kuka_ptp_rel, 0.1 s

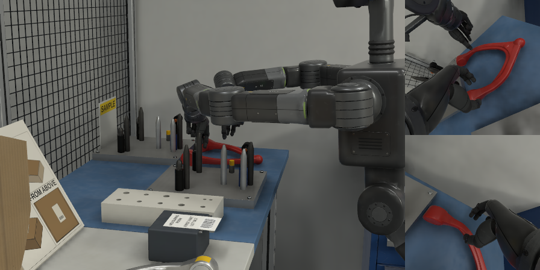R joints 92 30 -94 68 -122 100 -62, 617 -301 73, 3 2 -100, 16 -99 -2, 46, tips 15 17 124, 24 77 125, 6 78 125, -10 40 66, -22 39 59. L joints 89 0 -88 45 103 -55 -36, 613 -97 71, 4 1 -100, -28 96 0, 46, tips 15 -17 124, 24 -77 126, 7 -77 125, -10 -40 66, -21 -39 59. Torso joints 254. Base. Camera -328 1572 562, 48 -85 -23, -87 -49 0

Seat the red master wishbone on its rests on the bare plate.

R: PTP_REL {A1 -0.01, A2 -0.03, A3 0.00, A4 -0.09, A5 -0.01, A6 -0.03, A7 -0.06}
R: GRIP(45.9)
L: PTP_REL {A1 -0.02, A2 -0.04, A3 0.03, A4 -0.12, A5 0.03, A6 -0.03, A7 -0.09}
L: GRIP(45.9)
